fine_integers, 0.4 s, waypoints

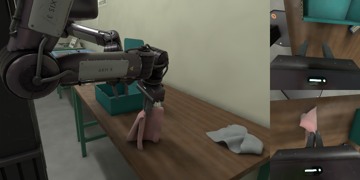R 309 -49 145, 1 24 -97, 0 97 24, 3. L 310 176 133, 18 0 -98, 98 1 18, 42. Base. Camera -32 -578 446, 46 83 -33, 88 -48 0
30898,-4868,14509,-45,31073,3708,349,31024,17578,13286,21167,21359,1857,4233,0,0,0

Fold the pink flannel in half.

31440,-6358,13779,201,29823,3393,505,31010,17556,13295,21173,21364,1865,4233,-3,-17,-2
